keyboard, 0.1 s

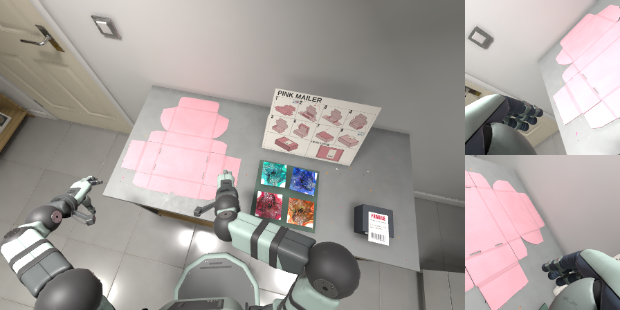R -32 776 202, 0 100 0, -5 0 100, 81, tips 13 -10 103, 18 89 104, 3 90 105, -11 90 102. L -450 749 169, 0 100 0, 5 0 -100, 81, tips 13 10 103, 18 -89 104, 3 -89 105, -11 -90 102. Base. Camera 1819, 0 92 39, 100 0 0

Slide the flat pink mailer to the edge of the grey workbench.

R> a1 L> a1 B 3 22 -1.3
